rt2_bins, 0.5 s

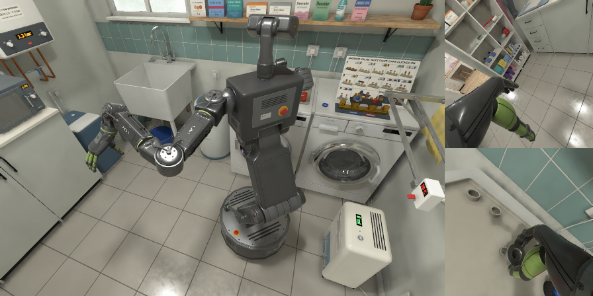R 637 -532 891, 2 -1 -100, 73 -68 2, 45, tips 15 14 124, 24 74 125, 6 74 125, -10 42 58, -21 41 53. L 77 698 1084, 0 -1 -100, 24 -97 1, 96, tips 15 12 123, 21 -106 124, 4 -106 125, -13 -107 122, -28 -104 102. Base. Camera -689 468 1700, 68 -25 -68, -39 -92 -5

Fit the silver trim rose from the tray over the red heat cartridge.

0 112 120 152 128 128 126 173 128 128 128 128 128 128 128 128 128 128 128 128 128 128 128 128 128 128 128 128 128 0 128 128 128 128 128 128 128 128 128 128 128 128 128 128 128 128 128 128
